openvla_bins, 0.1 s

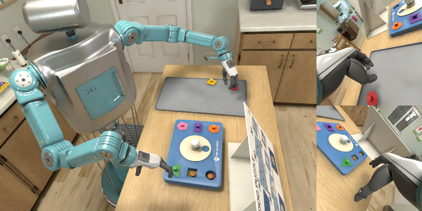R -17 243 805, 14 72 68, 99 -7 -13, 96, tips 15 -12 123, 21 106 124, 4 106 125. L 378 -111 1195, 13 73 67, -46 -56 69, 26, tips 15 -26 124, 23 -67 125, 7 -67 125. Base. Camera 883, -14 -72 -68

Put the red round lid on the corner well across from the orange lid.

128 128 128 128 128 128 255 128 128 128 128 128 128 128 128 128 139 119 141 127 126 126 67 128 128 128 128 128 128 128 128 128 128 128 128
